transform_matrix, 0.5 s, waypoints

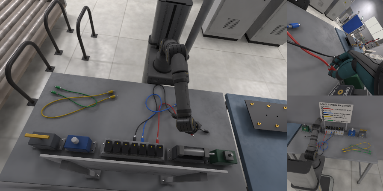R 535 146 79, 12 6 -99, -46 89 0, 10, tips 12 29 104, 21 51 106, 5 52 105. Base. Camera 804 -171 825, -52 6 -85, -7 99 11
matrix: -0.882 -0.456 0.118 0.535 -0.452 0.890 0.058 0.146 -0.132 -0.002 -0.991 0.079; gripper: 0.010; thumb: 0.012 0.029 0.104; index: 0.021 0.051 0.106; middle: 0.005 0.052 0.105
base: 0.000 0.000 0.000

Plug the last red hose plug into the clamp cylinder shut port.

matrix: -0.989 -0.064 0.134 0.526 -0.064 0.998 0.005 0.101 -0.134 -0.003 -0.991 0.086; gripper: 0.000; thumb: 0.014 0.049 0.096; index: 0.018 0.041 0.102; middle: 0.004 0.042 0.101
